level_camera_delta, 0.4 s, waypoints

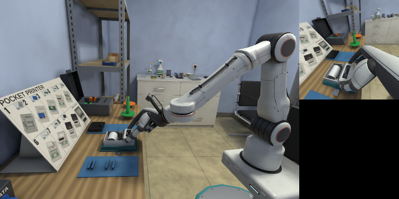R -74 363 643, -69 73 -2, -5 -2 100, 57, tips 23 10 177, 21 114 178, 9 64 90, -14 61 80, -31 60 72. Camera 426, 1 30 95, 100 -4 0

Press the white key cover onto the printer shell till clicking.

R501512500500500500485t501531497i502471495m500500499r500501500l501500500
